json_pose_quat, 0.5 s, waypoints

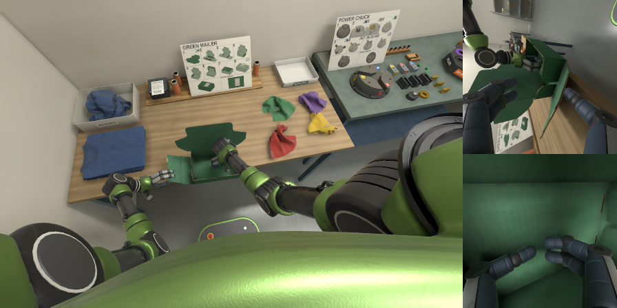R 479 -29 807, 5 39 -92, 6 92 39, 11, tips 0 -14 128, 12 14 130, -12 14 130. L 422 217 914, 19 -92 -35, -7 34 -94, 71, tips 0 45 144, 12 -42 145, -12 -43 145. Base. Camera 87 -11 1787, 41 -9 -91, -21 -98 0
{"right": {"position": [0.479, -0.029, 0.807], "rotation": [0.018, 0.033, 0.980, 0.198], "gripper": 0.011, "thumb": [0.000, -0.014, 0.128], "index": [0.012, 0.014, 0.130], "middle": [-0.012, 0.014, 0.130]}, "left": {"position": [0.422, 0.217, 0.914], "rotation": [0.057, -0.081, 0.816, -0.569], "gripper": 0.071, "thumb": [0.000, 0.045, 0.144], "index": [0.012, -0.042, 0.145], "middle": [-0.012, -0.043, 0.145]}, "base": [0.000, 0.000, 0.000]}

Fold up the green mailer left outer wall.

{"right": {"position": [0.477, -0.030, 0.796], "rotation": [0.016, 0.032, 0.979, 0.202], "gripper": 0.033, "thumb": [0.000, -0.036, 0.138], "index": [0.012, 0.014, 0.131], "middle": [-0.012, 0.014, 0.131]}, "left": {"position": [0.415, 0.153, 0.970], "rotation": [0.068, -0.073, 0.720, -0.687], "gripper": 0.069, "thumb": [0.000, 0.042, 0.143], "index": [0.012, -0.043, 0.145]}}
